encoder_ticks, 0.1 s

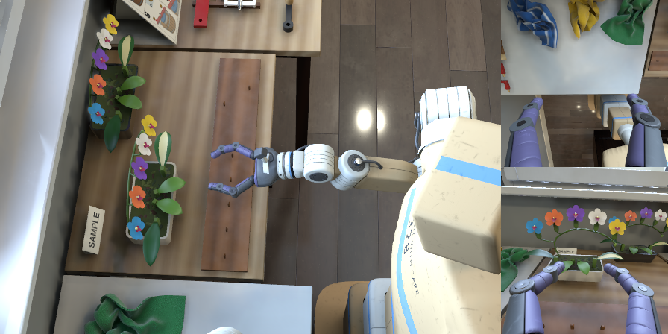R joints -9 -1 -1 123 3 -35 87, 494 -282 166, 98 -3 -21, -3 -100 0, 61, tips 0 -39 146, 0 38 147. L joints 141 6 -146 59 -85 64 -150, 452 280 388, 0 0 -100, 0 -100 0, 126, tips 0 75 146, 0 -74 147. Torso joints 496. Base. Camera 322 420 1664, 6 -43 -90, -100 -3 -5
1950,2032,2040,3445,2079,1652,3042,61,0,-39,146,0,38,147,3653,2122,386,2725,1083,2778,336,126,0,75,146,0,-74,147,496,0,0,2048

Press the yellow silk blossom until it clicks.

1951,2029,2039,3444,2081,1651,3039,61,0,-40,146,0,38,146,3653,2122,387,2725,1083,2777,336,126,0,75,146,0,-74,147,496,0,0,2048
